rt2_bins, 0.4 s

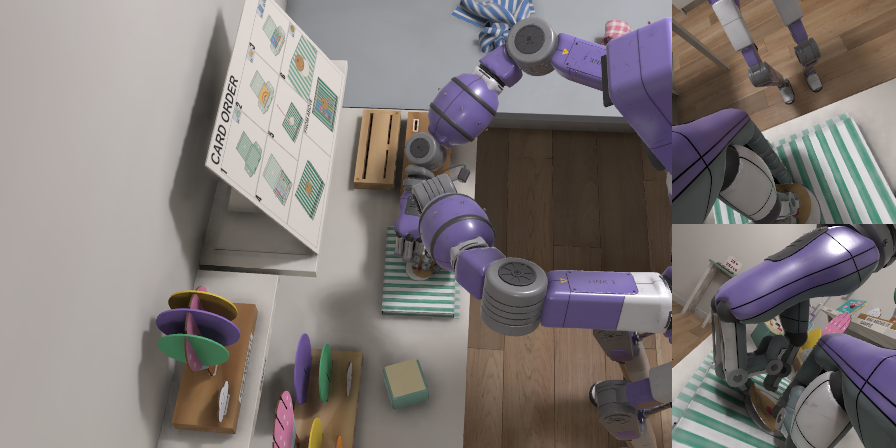R 559 -11 31, 7 45 -89, 13 88 46, 0, tips 21 44 80, 17 48 125, 6 44 74, -10 40 66. L 523 2 42, 49 12 -86, 84 20 50, 1, tips 15 -35 124, 16 -59 125, 7 -43 74, -10 -40 66. Base. Camera 475 878 1596, 14 -52 -84, -99 -11 -9

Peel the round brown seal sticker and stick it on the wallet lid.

0 128 128 128 128 128 128 255 128 128 128 127 129 128 128 128 128 128 128 128 129 128 127 128 128 128 255 128 125 128 129 133 128 128 128 128 128 128 128 128 128 128
